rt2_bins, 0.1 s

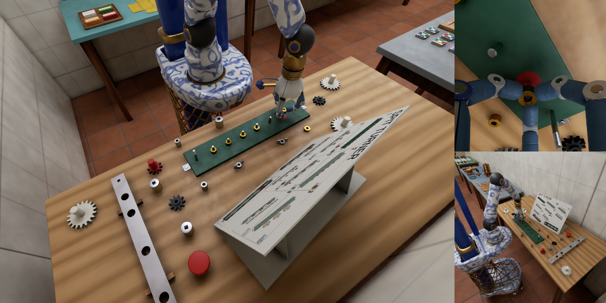R 393 130 874, 0 0 -100, -45 89 0, 15, tips 0 -18 132, 12 6 132, -13 7 132. Base. Camera 771 -299 1423, -51 26 -82, 52 86 -5

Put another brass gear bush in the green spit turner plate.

0 128 128 126 128 128 128 255 128 128 128 128 128 128 128 128 128 128 128 128
